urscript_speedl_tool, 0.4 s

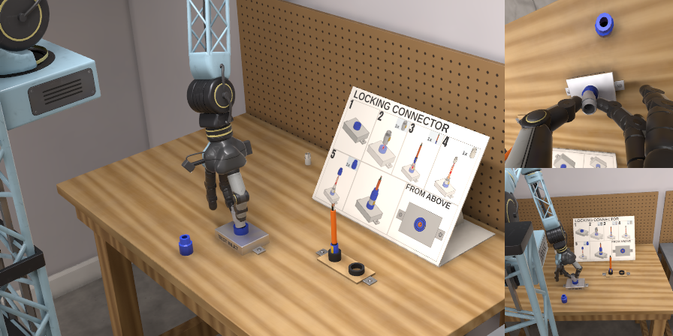R -111 987 1693, 13 98 -17, -36 21 91, 20, tips 0 -23 175, 30 96 176, 0 21 177, -30 96 176. Camera 1071, -3 46 89, 100 8 0

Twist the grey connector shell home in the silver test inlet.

speedl(in_tool([0.002, 0.004, 0.007, -0.03, 0.01, -0.34]), a=5)
rq_move(246)
set_thumb([0.000, 0.000, 0.000])
set_index([0.000, 0.000, 0.000])
set_middle([0.000, 0.000, 0.000])
set_ring([0.000, 0.000, 0.000])
